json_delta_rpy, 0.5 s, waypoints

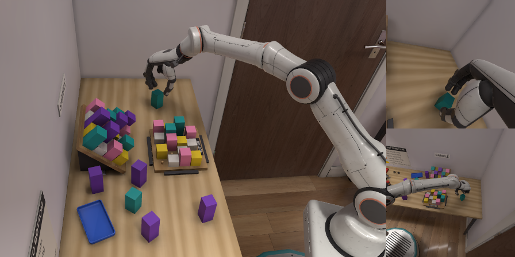R 777 -440 116, 1 -2 -100, 92 -40 2, 46, tips 22 33 176, 34 100 178, 9 100 178, -14 57 94, -30 56 84. Base. Camera 511 641 892, 8 -75 -66, -97 -20 12

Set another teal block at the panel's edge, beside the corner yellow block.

{"arm": {"position": {"x": 15.6, "y": -30.0, "z": -16.9}, "rotation": {"roll": 0.4, "pitch": -0.6, "yaw": -7.8}, "grip": 0.33, "thumb": {"thumb_x": 0.1, "thumb_y": -0.2, "thumb_z": 0.0}, "index": {"index_x": 0.0, "index_y": -0.7, "index_z": 0.0}, "middle": {"middle_x": 0.0, "middle_y": 0.1, "middle_z": 0.0}, "ring": {"ring_x": -0.1, "ring_y": 0.0, "ring_z": 0.1}, "little": {"little_x": 0.1, "little_y": 0.2, "little_z": -0.5}}, "base": {"forward": 0.1, "left": -0.2, "turn_left": 0.0}}
